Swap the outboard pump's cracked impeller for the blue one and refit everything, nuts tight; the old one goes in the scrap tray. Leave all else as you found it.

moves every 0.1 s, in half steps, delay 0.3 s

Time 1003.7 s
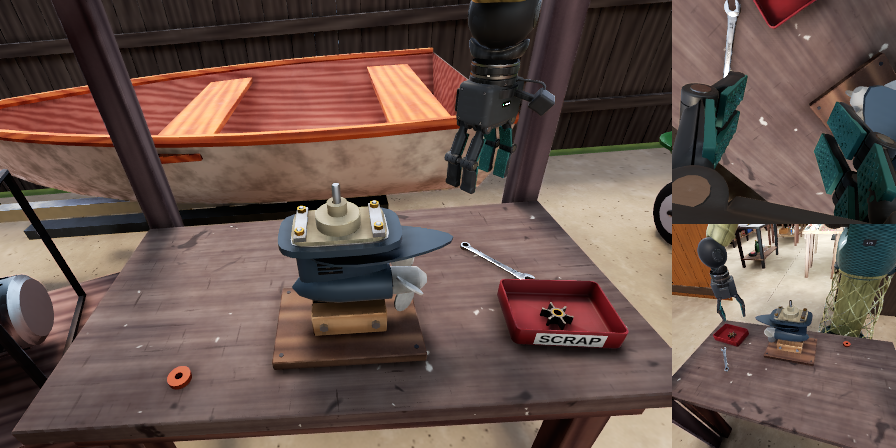C534 R556570386499600500418499443069e510431311

R543592529
R533598523502498499500
R524602519
R516602512503498498500
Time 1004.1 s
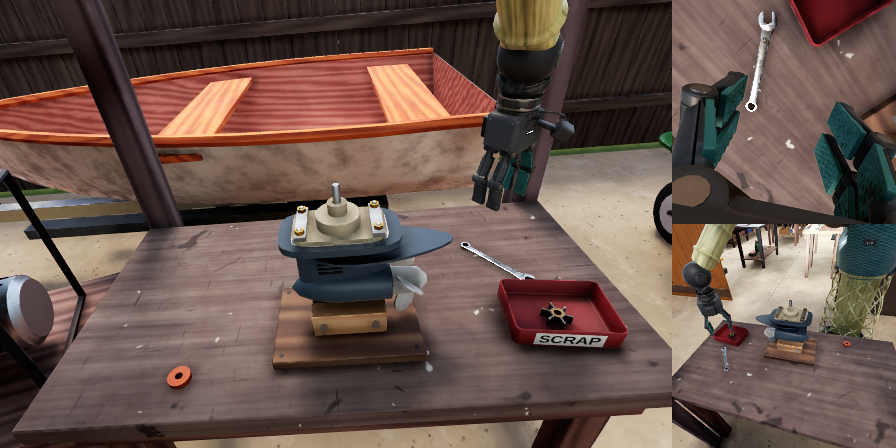C534 R570586395499600499419499441069e519452318

R508596507
R502574503502498499500
R498550501
R497522502
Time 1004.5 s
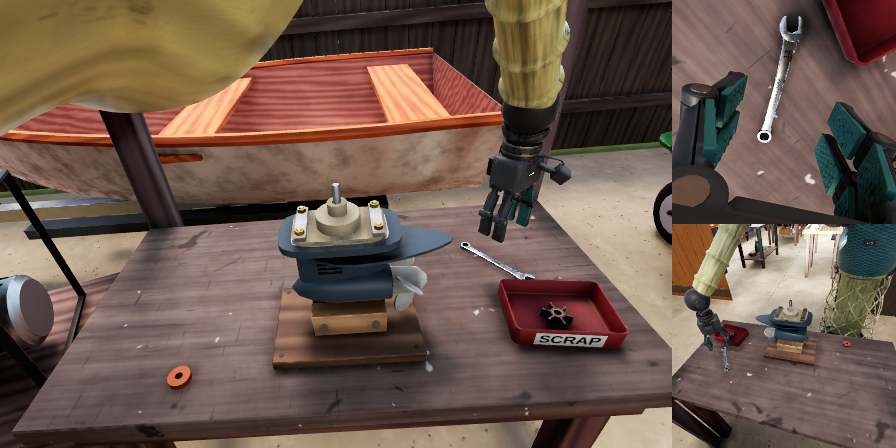C534 R577608399499600500420499440069e524474323

R497506499
hold
hold
R496502505500498500461
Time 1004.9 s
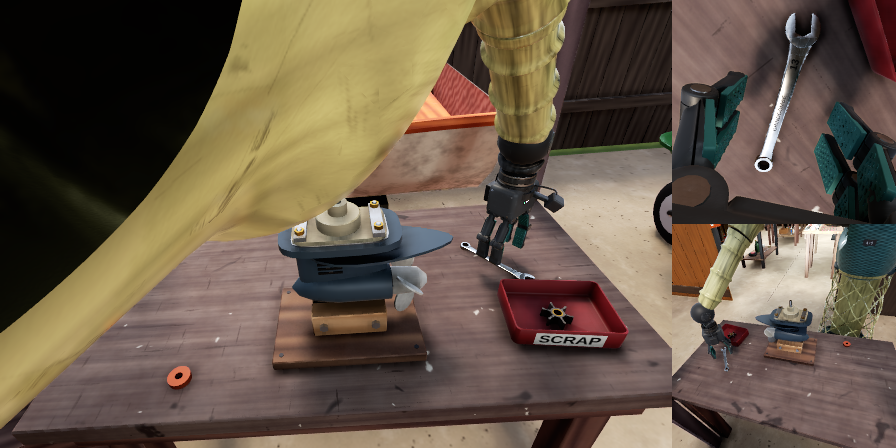C534 R577620400500600500420499440069e525484325

R495508507
R496518505
R498526501
R499532498e508526498
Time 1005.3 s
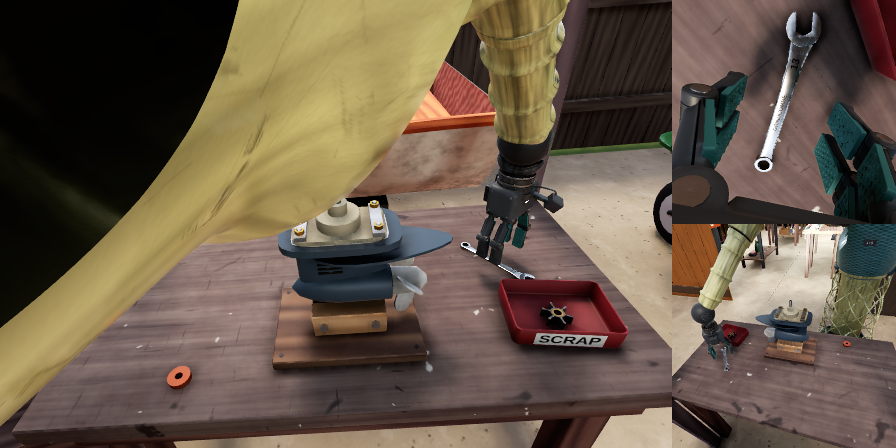C534 R577620400500600500421500439069e525484325

R500532500
R498522501
R497514499
hold
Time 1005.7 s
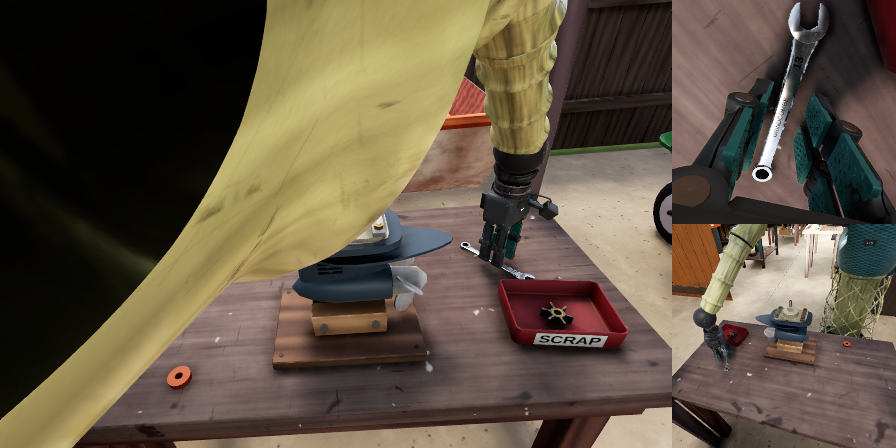C534 R577626400500600500421500439030e526489325

hold
hold
R500502500500500500490
R499502498500500500490
